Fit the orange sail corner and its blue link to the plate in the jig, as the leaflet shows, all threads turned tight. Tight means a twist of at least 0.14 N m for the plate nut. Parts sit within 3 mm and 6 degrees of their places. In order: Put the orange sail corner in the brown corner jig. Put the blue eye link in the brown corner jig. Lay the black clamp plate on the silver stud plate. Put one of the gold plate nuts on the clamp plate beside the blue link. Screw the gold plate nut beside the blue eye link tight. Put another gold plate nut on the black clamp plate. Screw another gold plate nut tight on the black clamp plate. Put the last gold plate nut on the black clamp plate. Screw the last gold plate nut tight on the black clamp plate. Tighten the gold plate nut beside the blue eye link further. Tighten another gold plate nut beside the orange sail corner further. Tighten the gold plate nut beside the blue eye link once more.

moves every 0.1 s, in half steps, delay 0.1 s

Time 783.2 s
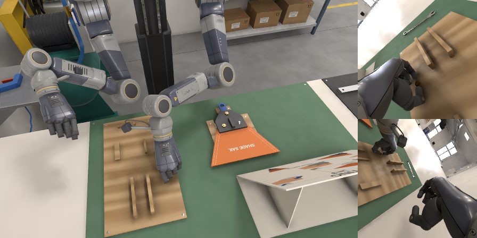C552 R413640346496592461568474432010t518529606i518565608m506543574r490540566l479539559e444650405 L483675333499600500476500597008t517470606i518436607m506457574r490460566l478461560e533640412

Li500504501
Lt500498500i500504500
Lt500498500i500504500
Lt500497500i500505500
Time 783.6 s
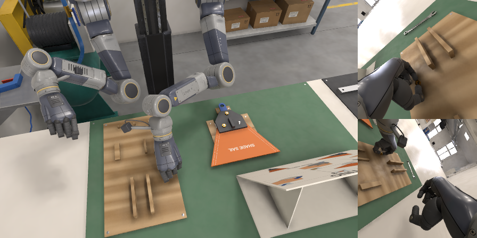C552 R413640346496592461568474432010t518529606i518565608m506543574r490540566l479539559e444650405 L483675333499600500476500597003t517467606i518440608m506457574r490460566l478461560e533640412

Lt501498499i501503499
Lt502490494i502510494m500500497r500500497l501500498
Lt503482488i504517488
Lt502480488i504518488m500500497l501499497
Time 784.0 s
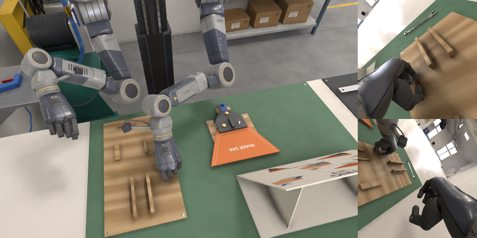C552 R413640346496592461568474432010t518529606i518565608m506543574r490540566l479539559e444650405 L483675333499600500476500597001t518466606i518442607m506457572r490460565l479461559e533640412

Lt502479487i504520487m500500497r500500497l501499497
Lm500500497
Lm500500497r500500497l500500498
Lm500500497r500499497l500500498
